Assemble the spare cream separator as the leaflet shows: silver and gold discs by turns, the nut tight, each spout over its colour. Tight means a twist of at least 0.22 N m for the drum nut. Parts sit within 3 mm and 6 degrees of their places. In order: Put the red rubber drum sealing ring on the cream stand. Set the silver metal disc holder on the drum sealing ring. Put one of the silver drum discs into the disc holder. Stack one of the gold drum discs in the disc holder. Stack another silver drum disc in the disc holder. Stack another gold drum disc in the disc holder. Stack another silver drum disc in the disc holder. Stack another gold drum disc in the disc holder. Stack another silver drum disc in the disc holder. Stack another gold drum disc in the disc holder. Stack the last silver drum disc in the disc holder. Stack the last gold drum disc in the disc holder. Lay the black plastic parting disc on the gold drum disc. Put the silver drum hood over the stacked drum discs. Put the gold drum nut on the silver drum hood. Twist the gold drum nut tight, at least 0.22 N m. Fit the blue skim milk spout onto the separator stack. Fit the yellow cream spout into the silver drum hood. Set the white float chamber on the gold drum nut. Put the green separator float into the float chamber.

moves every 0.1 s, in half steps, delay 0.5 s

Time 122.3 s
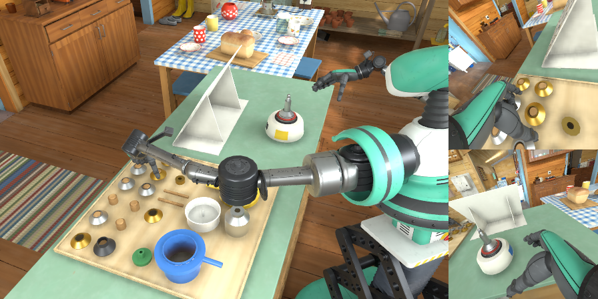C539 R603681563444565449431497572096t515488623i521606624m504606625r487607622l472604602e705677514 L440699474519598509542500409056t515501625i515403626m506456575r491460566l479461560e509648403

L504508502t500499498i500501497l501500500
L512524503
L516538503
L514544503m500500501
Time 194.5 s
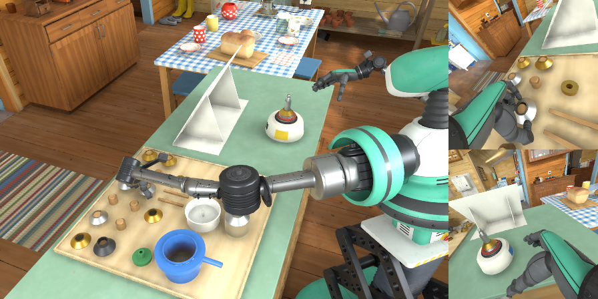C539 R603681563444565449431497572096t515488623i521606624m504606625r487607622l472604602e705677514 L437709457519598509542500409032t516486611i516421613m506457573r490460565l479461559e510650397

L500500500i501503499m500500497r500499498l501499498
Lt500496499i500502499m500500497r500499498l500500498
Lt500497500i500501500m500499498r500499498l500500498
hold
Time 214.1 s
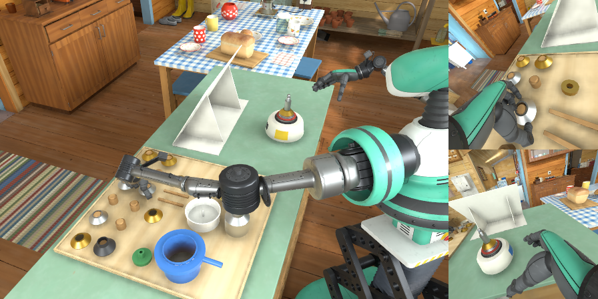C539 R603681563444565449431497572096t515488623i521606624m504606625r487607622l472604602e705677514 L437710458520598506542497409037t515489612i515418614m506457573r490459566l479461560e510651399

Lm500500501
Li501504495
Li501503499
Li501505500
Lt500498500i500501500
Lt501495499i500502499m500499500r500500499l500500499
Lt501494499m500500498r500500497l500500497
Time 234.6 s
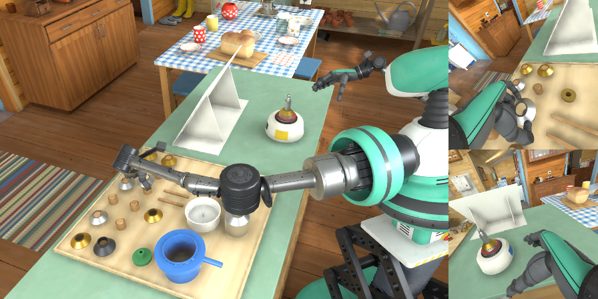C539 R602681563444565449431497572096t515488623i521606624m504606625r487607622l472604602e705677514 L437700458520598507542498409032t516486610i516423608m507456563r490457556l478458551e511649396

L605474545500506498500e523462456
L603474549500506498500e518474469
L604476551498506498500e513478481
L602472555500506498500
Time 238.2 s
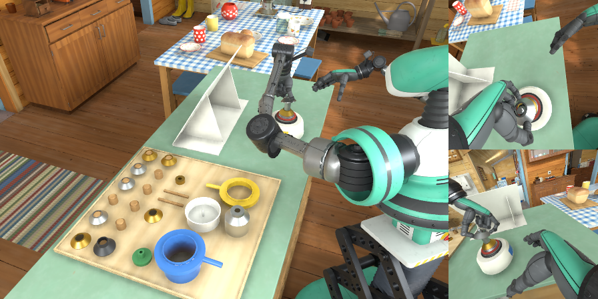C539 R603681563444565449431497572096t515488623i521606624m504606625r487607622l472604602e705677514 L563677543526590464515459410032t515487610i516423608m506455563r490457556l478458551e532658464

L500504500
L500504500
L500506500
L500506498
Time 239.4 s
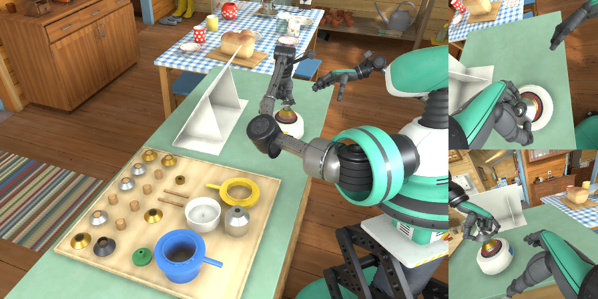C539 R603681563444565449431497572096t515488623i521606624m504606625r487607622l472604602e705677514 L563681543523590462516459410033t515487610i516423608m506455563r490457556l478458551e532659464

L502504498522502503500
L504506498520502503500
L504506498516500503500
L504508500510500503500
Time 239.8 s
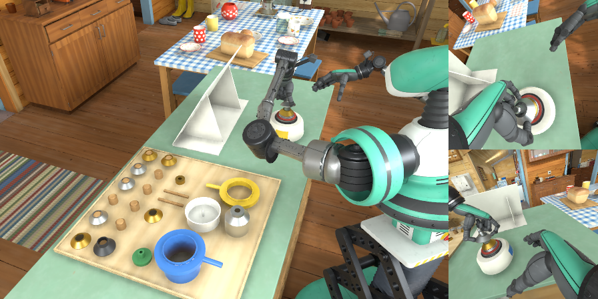C539 R602681563444565449431497572096t515488623i521606624m504606625r487607622l472604602e705677514 L562681543520594473517470406033t515487610i516423607m506454563r490457556l478458551e529661460

L504506500506500502500
hold
hold
hold
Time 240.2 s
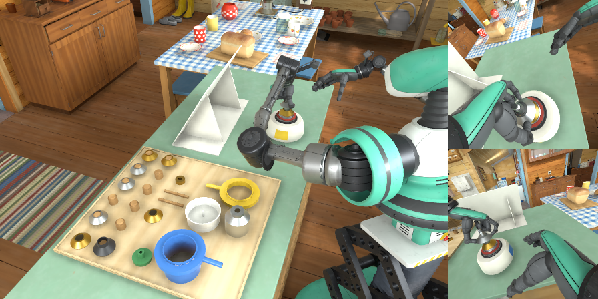C539 R602681563444565449431497572096t515488623i521606624m504606625r487607622l472604602e705677515 L562682544519597486517483403033t515487610i516423607m506454562r490457556l478458551e525664454

Lt502485497
hold
L504506498500500498500
L504520498500500494500
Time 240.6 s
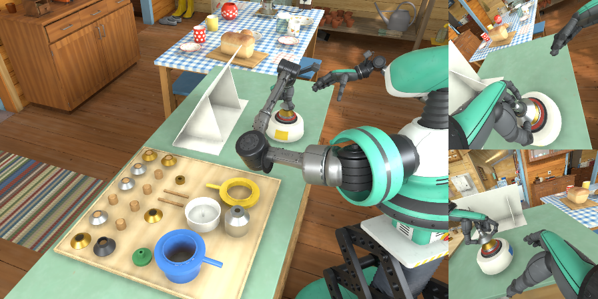C539 R602681563444565449431497572096t515488623i521606624m504606625r487607622l472604602e705677515 L562683544518598492518489402033t515487610i516423607m506454562r490457556l478458551e524665452

L504530500501500490500
L504536498501500488500
L506536498499502490500
hold
Lt499484497i502513495
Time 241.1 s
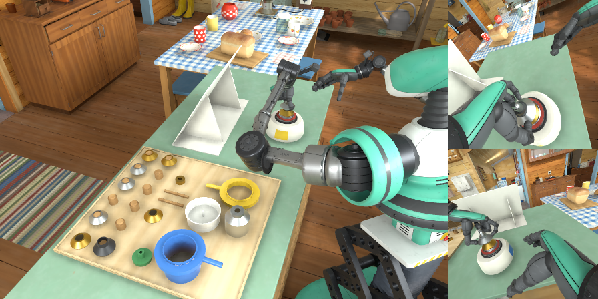C539 R602681563444565449431497572096t515488623i521606624m504606625r487607622l472604602e705677515 L562683544518598492518489402033t516487611i516424607m506454562r490457556l478458551e523665452

hold
hold
Lt499490498i501508497
Lt500498500i500502500
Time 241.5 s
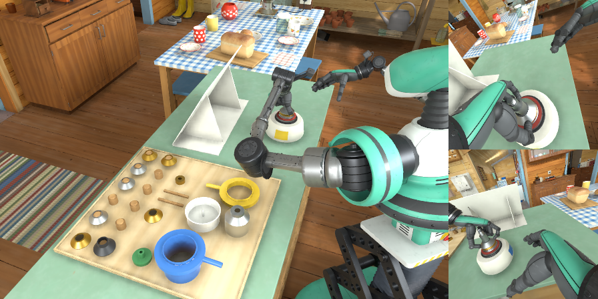C539 R602681563444565449431497572096t515488623i521606624m504606625r487607622l472604602e705677514 L562689544526596493517488402033t516487611i516424607m506454562r490457556l478458551e523669449

Lt501501501i500499500
Lt500501502i500498500
Lt499503504i499497501
Lt500501502
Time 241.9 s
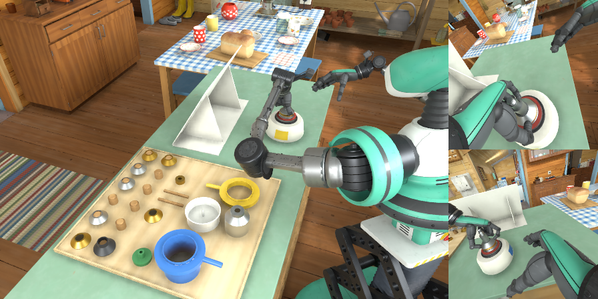C539 R602681563444565449431497572096t515488623i521606624m504606625r487607622l472604602e705677515 L562689544526596493516488402033t516487611i516424607m506454562r490457556l478458551e523669449

Lt501499499i500499501m500500501
Lm500500501
Lt500499498m500500501
Lm501500500
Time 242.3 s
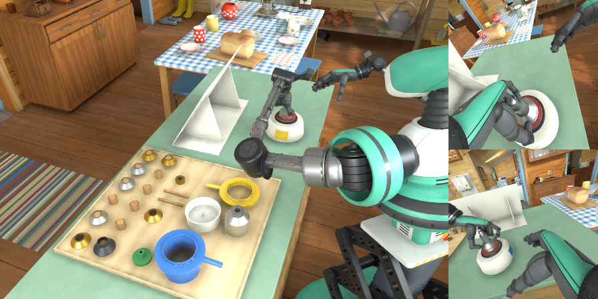C539 R602681563444565449431497572096t515488623i521606624m504606625r487607622l472604602e705677515 L562689544526596493516488402034t516488612i516422607m506454562r490457556l478458551e523669449

Lm501500500
Lm500501500
hold
L506494500
L506476500
L506452500
L506426500m500499500
L504414496
L491414489i499498504m500501503r500501502l500501502
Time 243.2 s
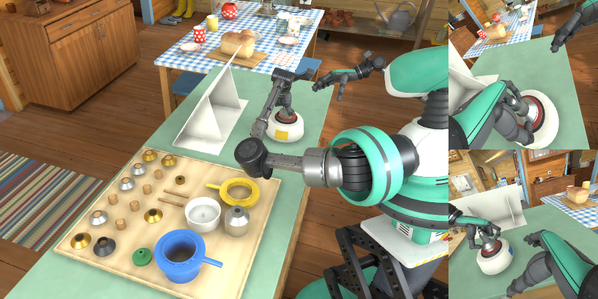C539 R602681563444565449431497572096t515488623i521606624m504606625r487607622l472604602e705677515 L562689544526596493516488402035t516487612i516421608m506454562r490457556l478458551e523669449

L472436472500498500500t499501500m500501506r500502504e485468487
L446472447500496500500r500503504l501502505
L427500427502496500500m500500506r500501506l501501503
L420516417500496500500m500501505l501502504
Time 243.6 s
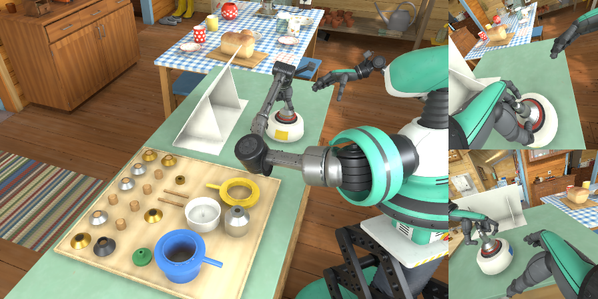C539 R602681563444565449431497572096t515488623i521606624m504606625r487607622l472604602e705677515 L563681544526596493516488402034t516487612i516421609m506455562r490457556l478458551e523666451

L421516419500496502500m500501505r500500504l501501503
L421518421500496502500
L419518423r500500502l500500502
L415518423500496500500
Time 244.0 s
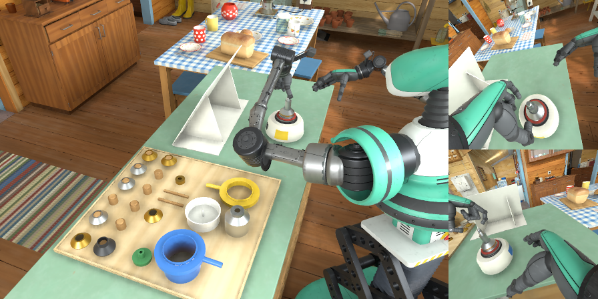C539 R603681563444565449431497572096t515488623i521606624m504606625r487607622l472604602e705677514 L557668538526596494518489402036t515488612i515419612m506455568r490459560l478459554e520660448

L413516426500496500500
L413518428500496500500
L413520430502496500500
L411520432502494502500
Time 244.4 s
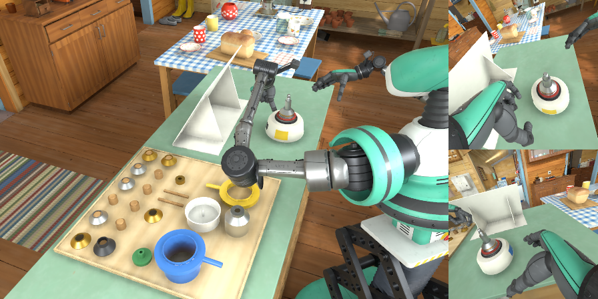C539 R602681563444565449431497572096t515488623i521606624m504606625r487607622l472604602e705677514 L541671522525597496521490403036t515488612i515419612m506456573r490460565l479461558e512661427

L407520434500494502500
L406522438500494502500e520442445
L402524444502494502500
L401524450502492502500
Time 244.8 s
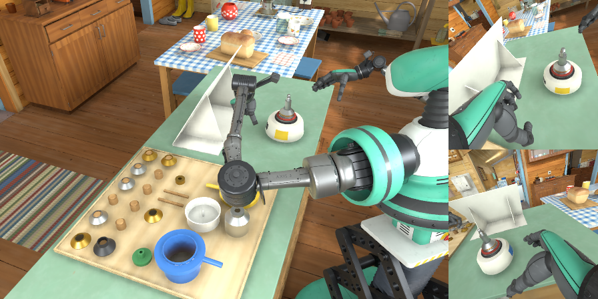C539 R602681563444565449431497572096t515488623i521606624m504606625r487607622l472604602e705677514 L523675507525597497523491403036t515488612i515419612m506456574r490459566l479461559e510654404

L399528455502492502500
L397530463502492502500
L396532473502492502500
L395534485500492502500
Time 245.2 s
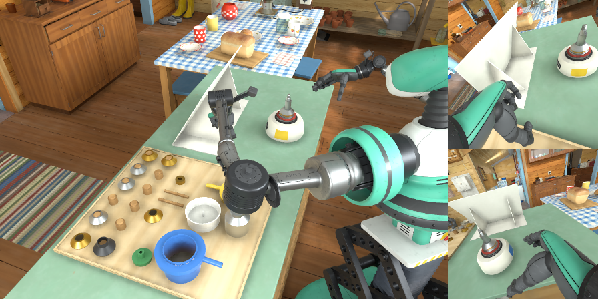C539 R603681563444565449431497572096t515488623i521606624m504606625r487607622l472604602e705677514 L504680494524597499527492404036t515488612i515419612m506456574r490459566l479461559e513639388

L394534499502492504500
L395536517502492504500
L404536530502492504500
L417536542502490504500
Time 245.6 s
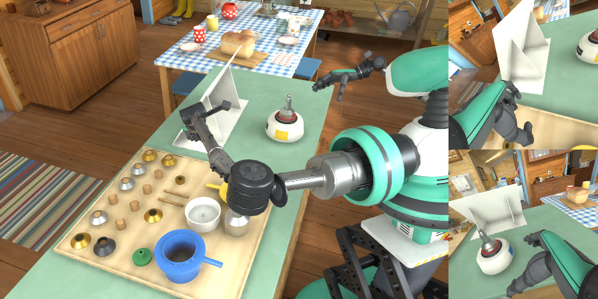C539 R603681563444565449431497572096t515488623i521606624m504606625r487607622l472604602e705677514 L483685485523597503532495406036t515488612i515419612m506456574r490459566l479461559e515636385

L439532540
L468528528500496504500
L487522513
hold
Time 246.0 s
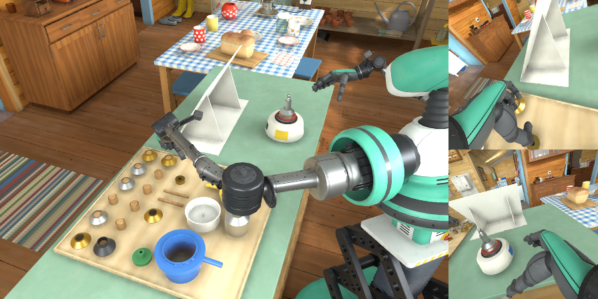C539 R602681563444565449431497572096t515488623i521606624m504606625r487607622l472604602e705677514 L461692484522597505537497407036t515488612i515419612m506456574r490459566l479461559e511647394

hold
hold
hold
hold
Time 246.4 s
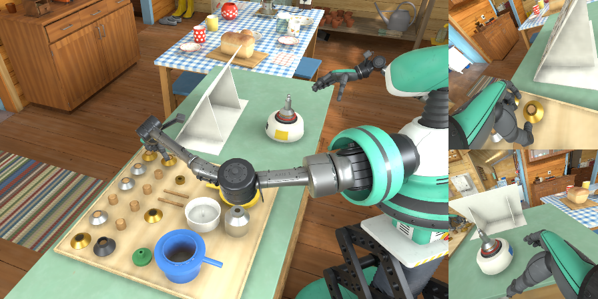C539 R602681563444565449431497572096t515488623i521606624m504606625r487607622l472604602e705677514 L448699491521597507541498409036t515488612i515419612m506456574r490459566l479461559e510658412

L508510505
L517522509
L517534511
L512536507
L506530504
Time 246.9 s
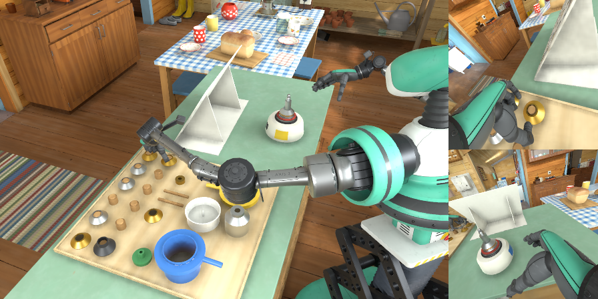C539 R603681563444565449431497572096t515488623i521606624m504606625r487607622l472604602e705677514 L447701492520598507542498409036t515488612i515419612m506456574r490459566l479461559e510658412

L502522500
L500512500
L502508500
Lm500500501
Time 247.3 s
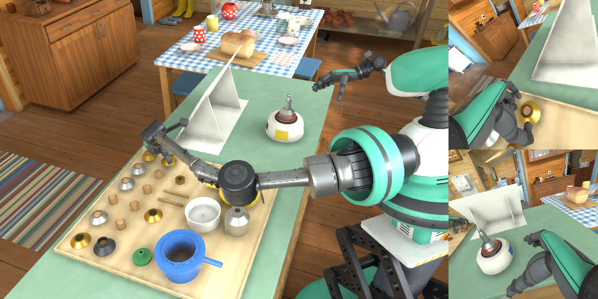C539 R603681563444565449431497572096t515488623i521606624m504606625r487607622l472604602e705677514 L449705494520598507542498409036t515488612i515419612m506456574r490459566l479461559e510659411

L500506500
hold
hold
Li501502496
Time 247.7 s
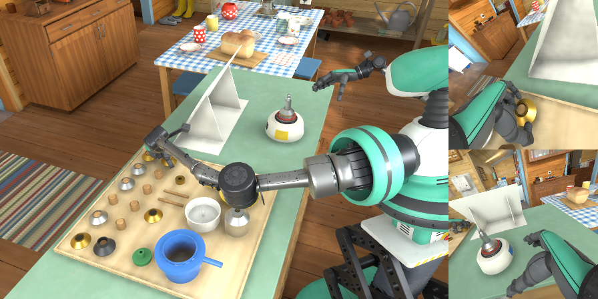C539 R603681563444565449431497572096t515488623i521606624m504606625r487607622l472604602e705677514 L450710494520598508542499409036t515488612i515419612m506456574r490459566l479461559e510661411

Li501505495
hold
Li501504499
Li501505500
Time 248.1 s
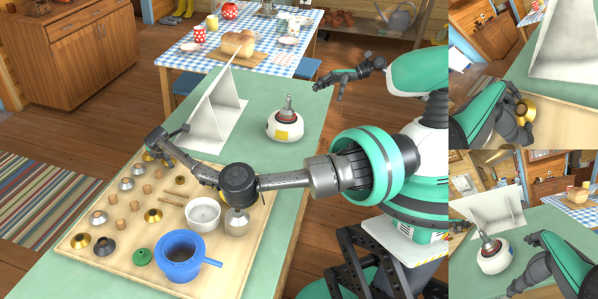C539 R603681563444565449431497572096t515488623i521606624m504606625r487607622l472604602e705677514 L450710494519598507542499409035t515488612i516420610m506456573r490459566l479461559e510661411

Lt500495500i500503499m500500501r500500499
Lt500494500i500503499m500500499r500500498l500500499
Lt500493498i500504499m500500498r500500497l500499498
Lm500500497
Lr500500498l501499498
hold
Lt500493499i501506498m500500499r500500499
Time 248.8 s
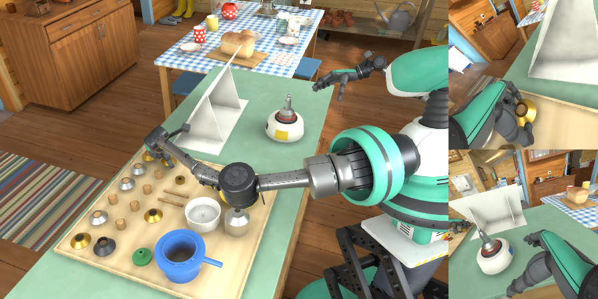C539 R603681563444565449431497572096t515488623i521606624m504606625r487607622l472604602e705677514 L450710494519598508542499409033t515488611i516425608m506456573r490459566l479461559e510661411

L500502500
L500500500m500500498r499499498l500500499
hold
L500498502t500492499i501507498l500500498
L500496502t500495500i501505499r500500499l500500499
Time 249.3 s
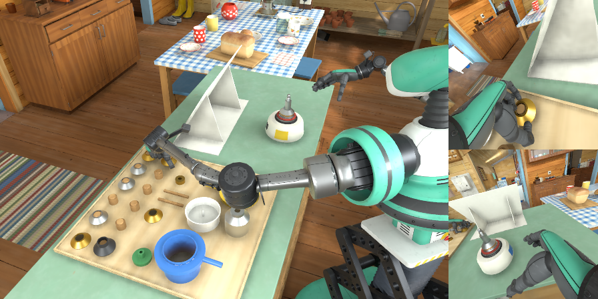C539 R603681563444565449431497572096t515488623i521606624m504606625r487607622l472604602e705677514 L450710494520598507542499409032t516488610i516424608m506456570r490459562l479460556e510661411

L500494500
L500492500
L500490500t500495499m500500501r500500501l501500501
Lt500494498
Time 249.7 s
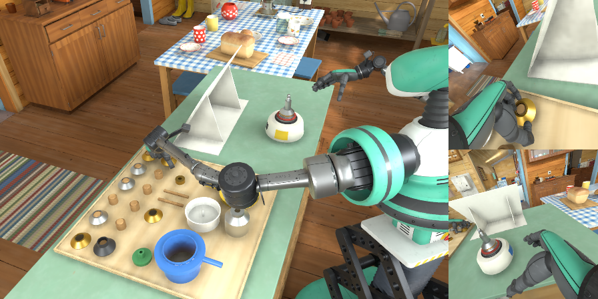C539 R603681563444565449431497572096t515488623i521606624m504606625r487607622l472604602e705677514 L450710494520598507542498409032t516487610i516424608m506456568r490459561l479460556e510661411

Lt501493497i500503499
Lt501496498i500502500
Lt500497498
L500500500t500498499i500501500
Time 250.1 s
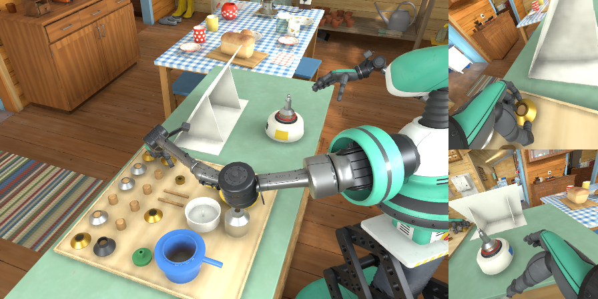C539 R603681563444565449431497572096t515488623i521606624m504606625r487607622l472604602e705677514 L450709494520598507542498409030t515487610i517427607m506456568r490459560l478460555e510661411

L500492500t500499500i500500499
L498484500t500502502i500499500
L494476496t500503503i500497500
L489476493t499508509i498489506m500500502r500500502l500500502
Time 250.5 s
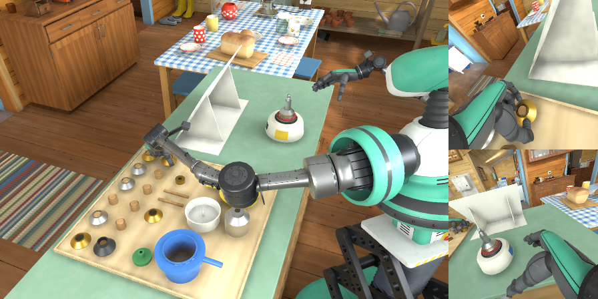C539 R603681563444565449431497572096t515488623i521606624m504606625r487607622l472604602e705677514 L450708494520598507542498409025t516483608i517430607m506456569r490459561l479460556e510660411

L489482491t499505505m500500504l500501502
L490488495t499503501m500500504r500500502l500501503
L494492496t499500497r500500502
Lt500500497r500500502
